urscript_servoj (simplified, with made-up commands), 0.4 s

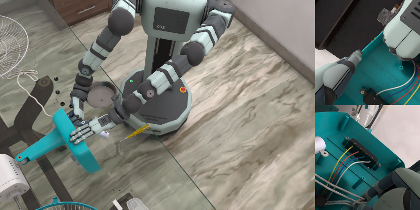R joints 119 -10 -30 106 -20 66 -60, 631 -336 145, 73 -61 -30, 67 73 15, 0, tips 13 32 104, 14 46 105, 5 38 52, -8 37 46. L joints 98 -19 51 37 6 -8 -55, 657 -226 160, 33 -33 -88, -55 70 -46, 25, tips 47 -87 62, 22 -120 82, 4 -128 86, -15 -122 81. Torso joints 636. Camera 1059 -27 1133, -51 3 -86, -13 99 11
right: servoj([2.0687, -0.1830, -0.5281, 1.8455, -0.3421, 1.1484, -1.0428])
right: rq_move(255)
right: set_thumb([0.013, 0.032, 0.104])
right: set_index([0.014, 0.046, 0.105])
right: set_middle([0.005, 0.038, 0.052])
right: set_ring([-0.008, 0.037, 0.046])
left: servoj([1.7155, -0.3270, 0.8959, 0.6372, 0.0964, -0.1335, -0.9607])
left: rq_move(177)
left: set_thumb([0.047, -0.087, 0.062])
left: set_index([0.022, -0.120, 0.082])
left: set_middle([0.004, -0.128, 0.086])
left: set_ring([-0.015, -0.122, 0.081])
set_torso([0.636])

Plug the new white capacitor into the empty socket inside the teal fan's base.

right: servoj([2.0578, -0.1725, -0.5381, 1.8169, -0.3410, 1.1330, -1.0405])
right: set_thumb([0.016, 0.056, 0.092])
right: set_index([0.020, 0.020, 0.091])
left: servoj([1.6882, -0.3445, 0.8870, 0.5966, 0.1187, -0.1676, -0.9555])
left: rq_move(186)
left: set_thumb([0.047, -0.087, 0.063])
left: set_index([0.022, -0.116, 0.087])
left: set_middle([0.004, -0.127, 0.089])
left: set_ring([-0.014, -0.106, 0.096])
